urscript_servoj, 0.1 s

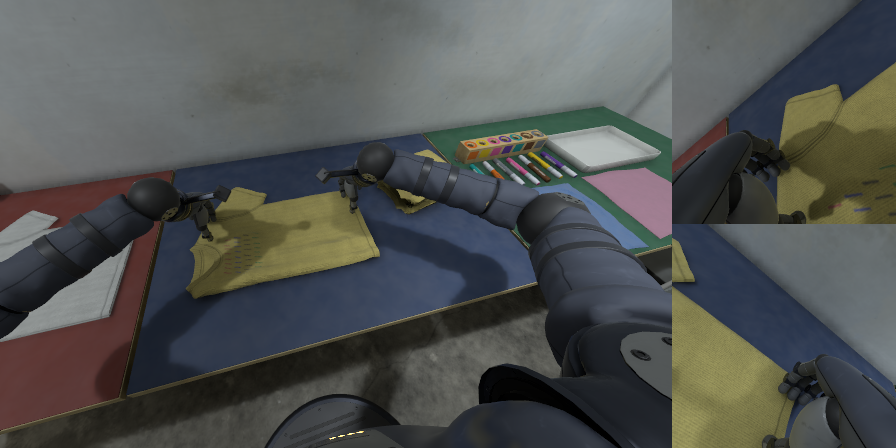R joints 62 45 -68 100 41 -73 55, 606 -208 33, -1 0 -100, 100 -3 -1, 49, tips 15 15 124, 21 79 125, 4 79 125, -13 80 121, -27 81 109. L joints 66 38 -73 96 42 -71 56, 620 156 33, 0 0 -100, -100 4 0, 48, tips 15 -15 124, 21 -78 125, 4 -79 125, -13 -79 121, -28 -81 109. Torso joints 581. Base. Camera 124 -23 529, 63 -19 -76, -29 -96 0
servoj([1.0735, 0.7848, -1.1785, 1.7434, 0.7221, -1.2677, 0.9679]) # right
rq_move(125) # right
set_thumb([0.015, 0.015, 0.124]) # right
set_index([0.021, 0.079, 0.125]) # right
set_middle([0.004, 0.079, 0.125]) # right
set_ring([-0.013, 0.080, 0.121]) # right
set_little([-0.027, 0.081, 0.109]) # right
servoj([1.1524, 0.6706, -1.2756, 1.6738, 0.7256, -1.2395, 0.9785]) # left
rq_move(127) # left
set_thumb([0.015, -0.015, 0.124]) # left
set_index([0.021, -0.078, 0.125]) # left
set_middle([0.004, -0.079, 0.125]) # left
set_ring([-0.013, -0.079, 0.121]) # left
set_little([-0.028, -0.081, 0.109]) # left
set_torso([0.581])
set_base([0.000, 0.000, 0.0000])

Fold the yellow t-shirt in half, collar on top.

servoj([1.0680, 0.7840, -1.1797, 1.7413, 0.7164, -1.2623, 0.9699]) # right
set_little([-0.027, 0.082, 0.109]) # right
servoj([1.1487, 0.6704, -1.2764, 1.6726, 0.7218, -1.2360, 0.9797]) # left
rq_move(126) # left
set_little([-0.028, -0.082, 0.109]) # left
set_base([0.000, 0.000, -0.0002])
